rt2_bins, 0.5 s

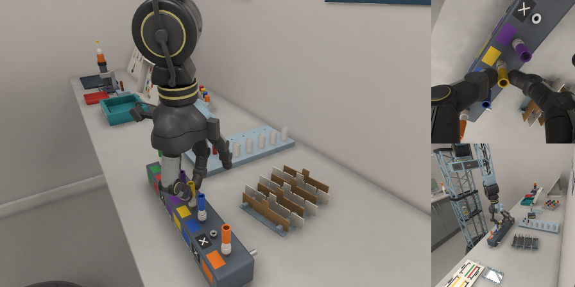R 532 -201 113, 5 4 -100, 81 59 6, 10, tips 0 -18 175, 30 95 176, 0 15 178, -30 95 176. Base. Camera 405 -584 434, 37 78 -50, 90 -44 -2

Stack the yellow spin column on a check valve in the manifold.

0 129 130 146 128 128 128 226 128 124 128 128 128 128 128 131 128 128 128 128 128 128 128
